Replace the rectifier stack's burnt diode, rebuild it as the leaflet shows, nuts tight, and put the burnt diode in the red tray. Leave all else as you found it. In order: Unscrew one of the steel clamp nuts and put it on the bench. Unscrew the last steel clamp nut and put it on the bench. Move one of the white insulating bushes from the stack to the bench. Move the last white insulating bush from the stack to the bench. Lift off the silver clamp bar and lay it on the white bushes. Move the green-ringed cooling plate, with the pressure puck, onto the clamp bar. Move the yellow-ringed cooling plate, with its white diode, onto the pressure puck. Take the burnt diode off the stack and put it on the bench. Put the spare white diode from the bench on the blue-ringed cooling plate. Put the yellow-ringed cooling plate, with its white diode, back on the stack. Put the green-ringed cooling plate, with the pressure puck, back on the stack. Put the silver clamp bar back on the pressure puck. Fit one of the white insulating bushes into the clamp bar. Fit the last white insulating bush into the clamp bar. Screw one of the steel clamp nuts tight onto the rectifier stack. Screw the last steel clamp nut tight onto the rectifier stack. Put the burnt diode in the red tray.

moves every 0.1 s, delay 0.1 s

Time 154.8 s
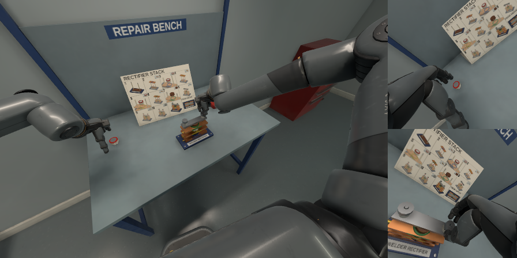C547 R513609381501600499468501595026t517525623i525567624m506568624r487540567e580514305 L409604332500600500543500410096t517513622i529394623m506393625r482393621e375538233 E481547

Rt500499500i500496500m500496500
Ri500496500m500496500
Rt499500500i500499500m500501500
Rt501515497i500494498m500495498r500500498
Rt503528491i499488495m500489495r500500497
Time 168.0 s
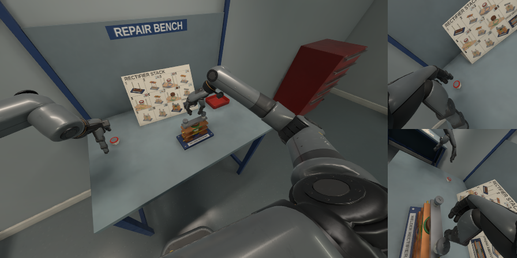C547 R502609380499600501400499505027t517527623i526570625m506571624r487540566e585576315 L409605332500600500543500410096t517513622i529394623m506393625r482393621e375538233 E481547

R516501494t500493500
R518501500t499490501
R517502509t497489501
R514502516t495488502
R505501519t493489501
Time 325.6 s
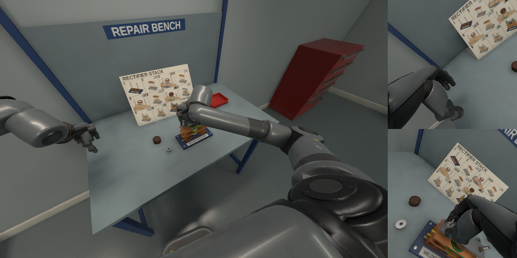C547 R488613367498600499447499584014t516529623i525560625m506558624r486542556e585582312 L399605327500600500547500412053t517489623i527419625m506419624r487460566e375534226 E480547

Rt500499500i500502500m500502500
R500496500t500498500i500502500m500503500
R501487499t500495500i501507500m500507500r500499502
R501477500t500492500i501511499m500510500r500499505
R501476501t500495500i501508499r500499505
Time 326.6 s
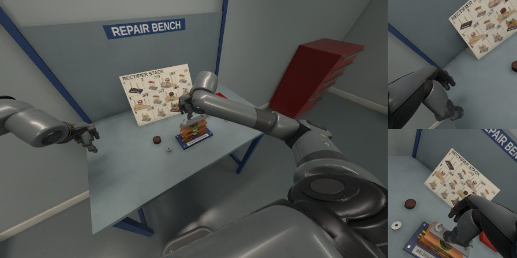C547 R494602370498600499446499584033t517522624i526572625m506571624r487540566e590576312 L399605327500600500547500412053t517489623i527419625m506419624r487460566e375534226 E480547

R544500526
R545500527501500499500
R546499528
R545499528
R545500527
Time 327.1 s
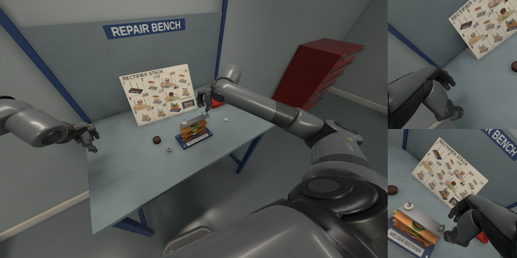C547 R516602383498600500446499584032t517522624i526571625m506571624r487540566e598571306 L399605327500600500547500412053t517489623i527419625m506419624r487460566e375534226 E480547

R546500527500501499500e510487494
R546500527
R545499527501500499500
R541502525
R535506521
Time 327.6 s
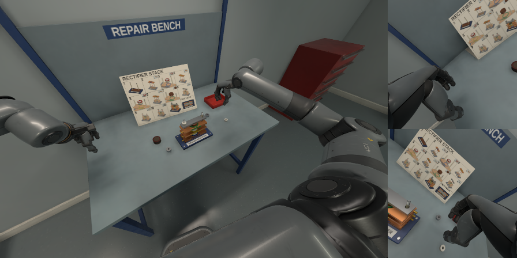C547 R540602398499600500447500585032t517522624i526571625m506571624r487540566e603566304 L399605327500600500547500412053t517489623i527419625m506419624r487460566e375534226 E480547

R526514516
R519523511
R511535506
R505543503
R501549501
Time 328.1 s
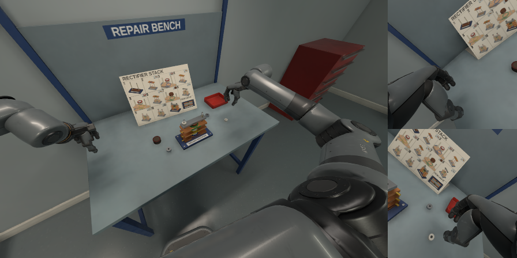C547 R553612406500600500446500584032t517522624i526571625m506571624r487540566e602569304 L399605327500600500547500412053t517489623i527419625m506419624r487460566e375534226 E480547

R500548501
R500540500
R500528500
R500514500
hold
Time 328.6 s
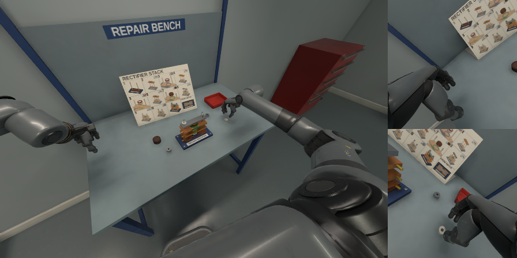C547 R554635406500600500447500585032t517522624i526571625m506571624r487540566e598578303 L399605327500600500547500412053t517489623i527419625m506419624r487460566e375534226 E480547

hold
hold
R500500500
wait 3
R499509499t500505500i500495500m500496500
R498519499500500499500
R499523500t500505500i500495500m500496500
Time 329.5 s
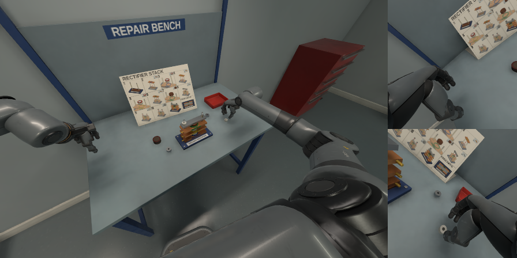C547 R553638406500600500446500584027t517525624i525568625m506569624r487540566e597580303 L399605328500600500547500412053t517489623i527419625m506419624r487460566e375534226 E480547

R500520500t500504500i500495500m500496500
R500512500t500504500i500495500m500496500
Rt500504500i500495500m500496500
Rt500502500i499494500m500496500
R500500499t500499500i500499500m500498500
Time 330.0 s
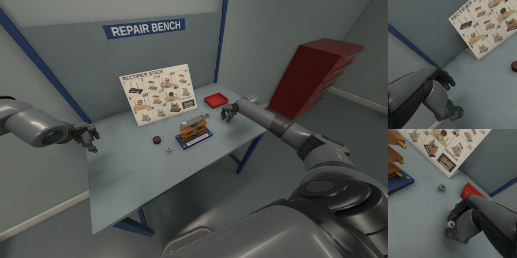C547 R553645406501600500446500584016t517530624i525562625m506563624r487540566e596582303 L399605327500600500547500412053t517489623i527419625m506419624r487460566e375534226 E480547

Rt500505498i500498499m500499499
Rt501512497i500496498m500498499r500500497
Rt501515496i500494498m500496498
Rm500495498r500500497
Ri499493498m500494498r500500497
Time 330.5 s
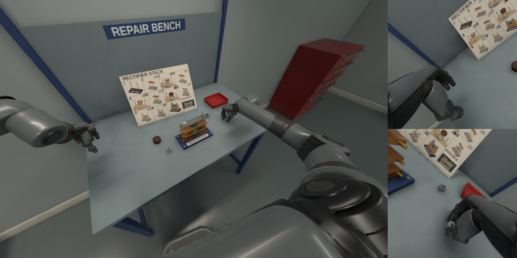C547 R553645406501600500446500584013t517532623i525561625m506563624r487540564e596582303 L399605327500600500547500412053t517489623i527419625m506419624r487460566e375534226 E480547

R500497500r500500497
R500493500r500500497
R500483500
R499473499r500501497
R497462498e510482500
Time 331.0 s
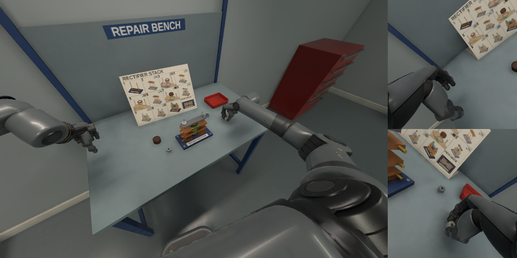C547 R553641406501600500447500584013t517532623i525560625m506562624r487540560e597581303 L399605327500600500547500412053t517489623i527419625m506419624r487460566e375534226 E480547

R494455496
R490452494t502512497r500501499
R484452491
R478456487
R473461483
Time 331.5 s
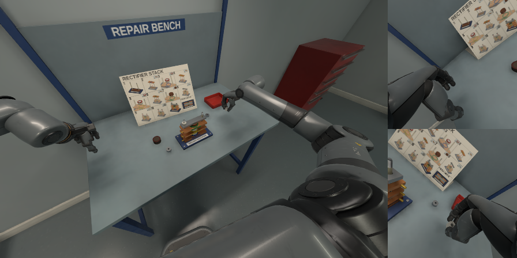C547 R549618404501600501447500585013t517532623i525560625m506562624r487542557e601572303 L399605327500600500547500412053t517489623i527419625m506419624r487460566e375534226 E480547

R467467480
R462474478
R458482476
R457489475
R458494475
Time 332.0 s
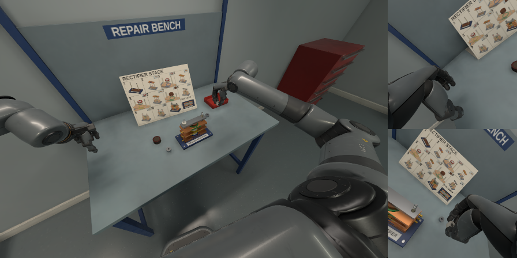C547 R531602393501600501447500585013t517532623i525560625m506562624r487542557e601568304 L399605328500600500547500412053t517489623i527419625m506419624r487460566e375534226 E480547

R460497476
R467499481
R477500486
R488500493
hold
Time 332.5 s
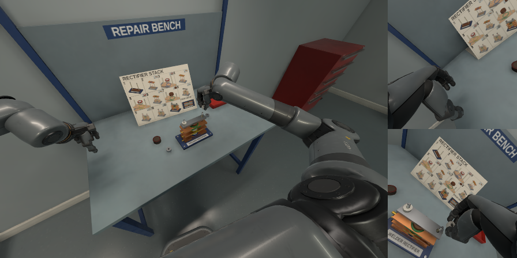C547 R512600382501600501447500585013t517532623i525560625m506562624r487542557e596572308 L399605327500600500547500412053t517489623i527419625m506419624r487460566e375534226 E480547

hold
hold
hold
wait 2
R500501499
R501503499
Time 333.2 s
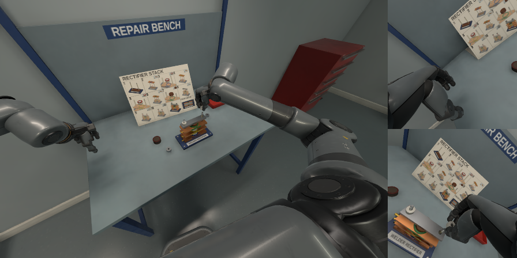C547 R511600381501600500447500585013t517532623i525560625m506562624r487542557e596572309 L399605327500600500547500412053t517489623i527419625m506419624r487460566e375534226 E480547

R501504499
R500505499
R500505499
R500505499499500500500
R501505499
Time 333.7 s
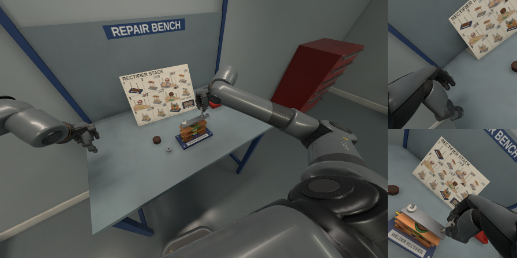C547 R511602381501600500447500585013t517532623i525560625m506562624r487542557e596573308 L399605327500600500547500412053t517489623i527419625m506419624r487460566e375534226 E480547

R500505499
R500505500e501498500
R500505500
R500504500
R500505500
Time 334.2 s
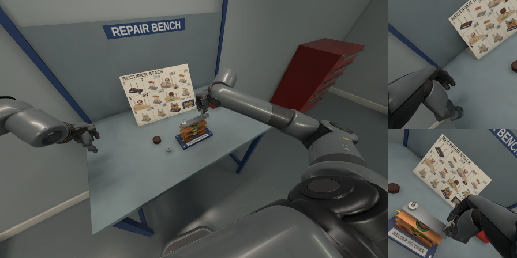C547 R511605380501600499447501585013t517532623i525560625m506562624r487542557e596573308 L399605327500600500547500412053t517489623i527419625m506419624r487460566e375534226 E480547

R500504500
hold
hold
hold
R500506500
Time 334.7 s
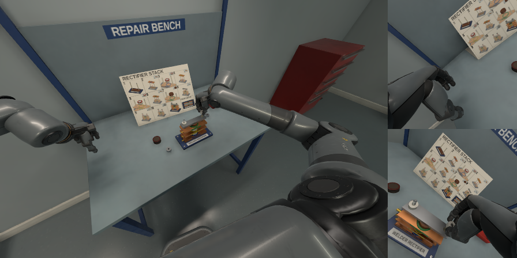C547 R511607380501600499447501585013t517532623i525560625m506562624r487542557e596573307 L399605327500600500547500412053t517489623i527419625m506419624r487460566e375534226 E480547

R500512500
R501515500
R501514500
R500508500
hold
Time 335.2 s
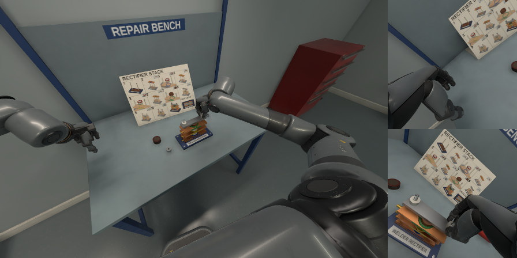C547 R511613380501600499447501585013t517532623i525560625m506562624r487542557e596576306 L399605327500600500547500412053t517489623i527419625m506419624r487460566e375534226 E480547

R500500499
hold
Rt502509498i500495499m500495498r500501499
R500500500t501503499i500498499m500498499r500501500
R500501500t500499500i500501500m500501500r500499500
Ri500501500m500502500r500499501
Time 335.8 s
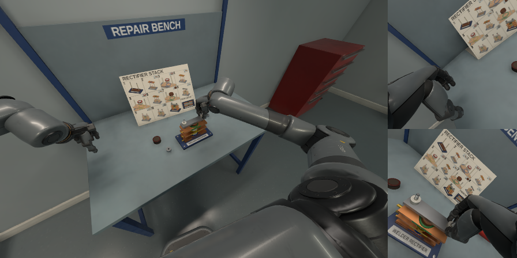C547 R511613380501600500447501585015t517530624i525561625m506563624r486543557e596576306 L399605327500600500547500412053t517489623i527419625m506419624r487460566e375534226 E480547

R500499500t500499500i500502500m500502500
Rt500498500i500502500m500503500
R500496500t500494500i501507500m500505500r500500501
R500486500t500491500i501510500m500509500r500499505
R500476500m500507500r500499505
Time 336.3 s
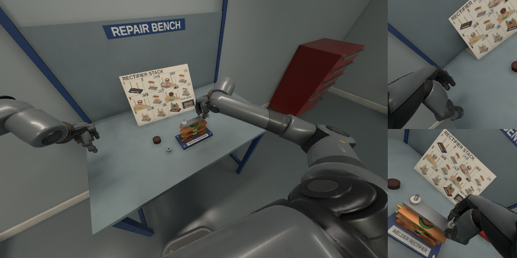C547 R511612380501600499447501585025t517526624i525566625m506568624r487542558e596576306 L399605327500600500547500412053t517489623i527419625m506419624r487460566e375534226 E480547

R501475502500499499500r500499506
R502479506500498499500m500501500r500499505
R505488516500495500500
R509496527500492501500
R513499540500489501500
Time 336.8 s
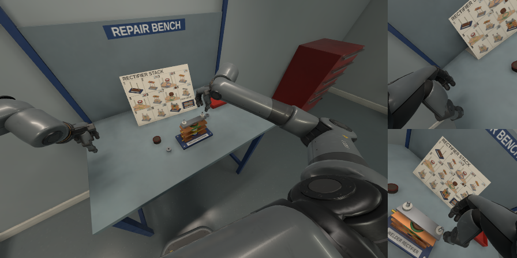C547 R513602385501600499442501582036t517521624i526573625m506573624r487540566e595571309 L399605328500600500547500412053t517489623i527419625m506419624r487460566e375534226 E480547

R516500549500486500500
R517500551501485500500
R516503547501486500500
R513510538501488501500
R509519527501491501500
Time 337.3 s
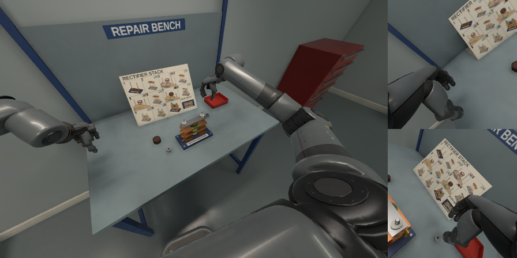C547 R521603410501600499424501565036t517520624i526573625m506573624r487540566e584569318 L399605327500600500547500412053t517489623i527419625m506419624r487460566e375534226 E480547

R506531517
R504542509
R502550504
R501551501
R500544500
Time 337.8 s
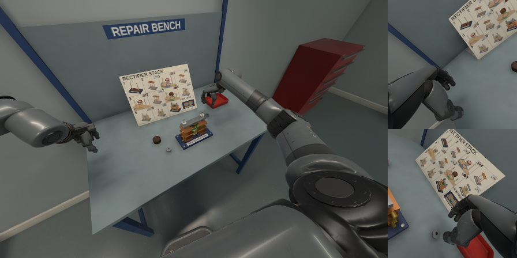C547 R523623416500600499420500560036t517520624i526573625m506573624r487540566e575574321 L399605327500600500547500412053t517489623i527419625m506419624r487460566e375534226 E480547

R500531500
R500516499
hold
hold
hold
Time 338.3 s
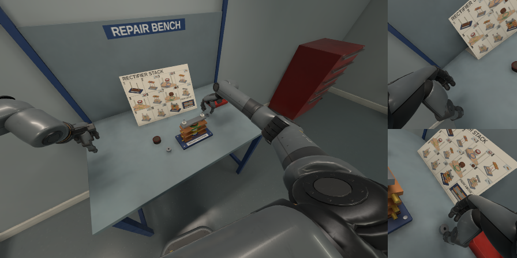C547 R523635416500600500420500560036t517520624i526573625m506573624r487540566e572579320 L399605327500600500547500412053t517489623i527419625m506419624r487460566e375534226 E480547

hold
hold
R500500500
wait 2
R499509501t500504500i500497500m500497500
R499519501t500506500i499494500m500495500
R499523501
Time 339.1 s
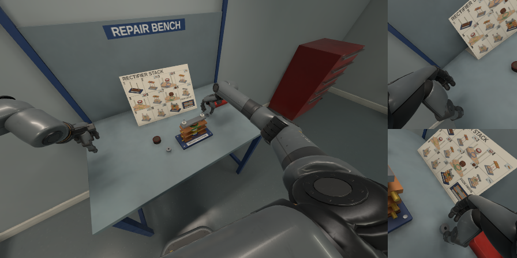C547 R523639416500600500420500560030t517524624i526570625m506571624r487540566e570580320 L399605328500600500547500412053t517489623i527419625m506419624r487460566e375534226 E480547

R500519501t500505500i499494500m500495500
R500512500t500504500i499494500m500495500
Rt500499500i499494500m500495500
Ri500500499m500495500
Rt500507498i500496498m500499499
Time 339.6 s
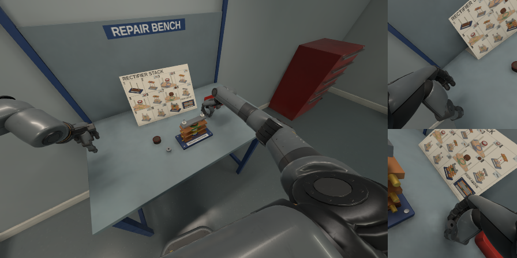C547 R523644417500600500420500560022t517525624i525564625m506564625r487540566e568581320 L399605328500600500547500412053t517489623i527419625m506419624r487460566e375534226 E480547

Rt501515496i500495498m500498498r500500498
Rr500500497
Rt501512498i500494499m500496499r500500497
Rt501510498r500500497
R500499500r500500497
